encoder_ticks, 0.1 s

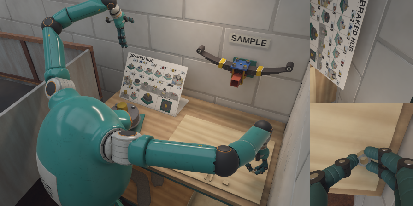R joints 75 83 -80 76 -82 75 -111, 477 -516 68, 1 -5 -100, 50 -87 5, 8, tips 0 -12 145, 12 12 146, -12 13 146. L joints 149 80 -118 88 -72 79 57, 518 355 438, 48 10 -87, 76 44 47, 126, tips 0 86 138, 12 -85 140, -12 -86 139. Torso joints 486. Base. Camera -316 -777 1010, 53 60 -61, 73 -68 -4
2903,2994,1138,2918,1117,2899,789,8,0,-12,145,12,12,146,-12,13,146,3741,2962,704,3053,1229,2951,2698,126,0,86,138,12,-85,140,-12,-86,139,486,0,0,2048

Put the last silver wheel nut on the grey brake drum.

2905,3004,1139,2962,1110,2899,822,0,0,-2,140,12,3,142,-12,4,142,3741,2963,703,3053,1229,2951,2698,126,0,87,139,12,-84,140,-12,-86,140,486,0,0,2048
